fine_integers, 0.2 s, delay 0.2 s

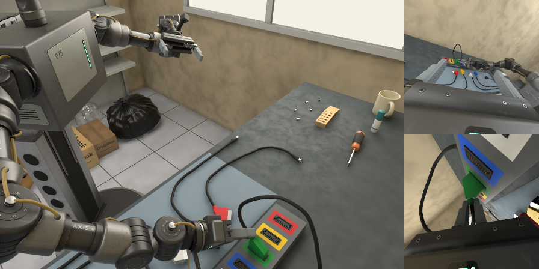R 709 -382 79, 87 36 -34, -44 26 -86, 13. L 476 82 351, 42 -90 -7, -85 -43 30, 110. Camera 668 -767 690, -13 78 -61, 99 14 -4
70865,-38161,7859,-13534,13986,-5027,1315,47643,8206,35133,16578,-7283,12717,11000

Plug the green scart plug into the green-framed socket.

70903,-38276,7795,-13555,14007,-5027,3913,47556,8236,35165,16572,-7285,12724,11000
